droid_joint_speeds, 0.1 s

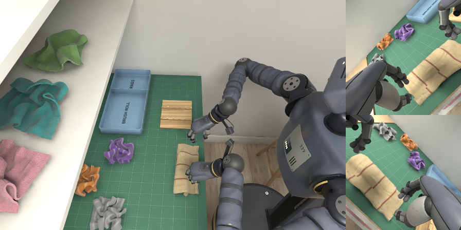R joints 44 60 -61 139 33 -78 61, 421 -177 897, 2 1 -100, 98 21 2, 24, tips 15 27 124, 23 66 125, 6 66 125, -10 40 66, -21 39 59. L joints 73 26 -92 127 34 -90 87, 428 8 898, 2 -1 -100, -98 21 -2, 19, tips 15 -30 124, 24 -64 126, 6 -64 125, -10 -41 66, -21 -39 60. Torso joints 678. Base. Camera 513 447 1840, 3 -63 -78, -100 -4 0

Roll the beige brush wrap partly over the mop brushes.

[-0.37, 0.11, -0.11, 0.08, -0.74, 0.35, 0.18, 0.75, 0.000, 0.000, 0.000, 0.000, 0.000, 0.000, 0.000, 0.010, 0.000, 0.000, 0.000, 0.000, 0.000, 0.000, 0.000, -0.19, 0.01, -0.26, 0.10, -0.69, -0.01, 0.23, 0.79, -0.001, 0.011, 0.000, 0.000, -0.010, 0.000, 0.000, -0.013, 0.000, 0.000, 0.000, 0.000, 0.000, 0.000, 0.000, -0.004, 0.000, 0.000, 0.00]
